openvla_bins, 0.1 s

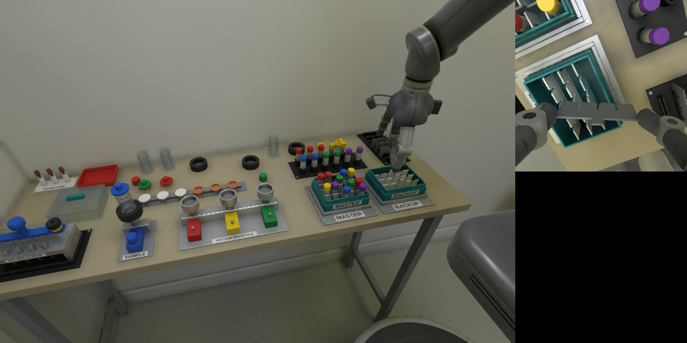R 375 -56 770, 4 77 64, 26 -63 73, 82, tips 0 -57 176, 30 101 173, 0 48 178, -30 101 173. Base. Camera 554, -4 -78 -62

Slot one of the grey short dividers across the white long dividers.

122 135 122 127 108 113 112 128 128 128 128 128 128 128 128 128 128 128 128 128 128 128
